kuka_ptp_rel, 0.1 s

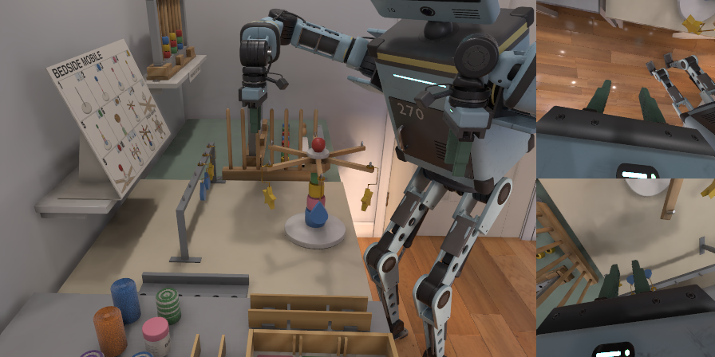R joints 144 46 -116 99 -73 80 93, 523 -265 255, 2 2 -100, 72 69 3, 23. L joints 123 63 -74 119 -76 107 -162, 413 301 316, 0 0 -100, -65 -76 1, 50. Torso joints 405. Base. Camera 1137 737 653, -49 -75 -43, -83 55 -1

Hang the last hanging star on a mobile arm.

R: PTP_REL {A1 -0.89, A2 1.74, A3 -0.20, A4 -1.61, A5 -1.25, A6 -0.09, A7 -4.28}
L: PTP_REL {A1 0.01, A2 0.04, A3 0.01, A4 0.05, A5 0.02, A6 0.00, A7 0.01}
